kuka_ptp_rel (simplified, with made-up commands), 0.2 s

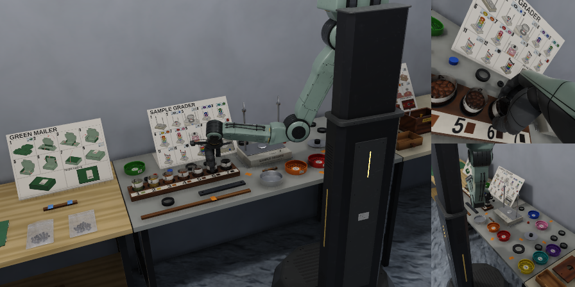R joints -77 17 82 -37 -96 82, 317 485 53, 0 0 -100, 98 -18 0, 43, tips 19 23 149, 31 84 150, 8 85 150, -13 52 68. Torso joints 667. Base. Camera -1335 847 957, 88 -21 -42, -26 -96 -6

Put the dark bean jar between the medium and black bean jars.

PTP_REL {A1 0.00, A2 -0.02, A3 0.05, A4 0.00, A5 -0.02, A6 -0.01}
GRIP(43.1)
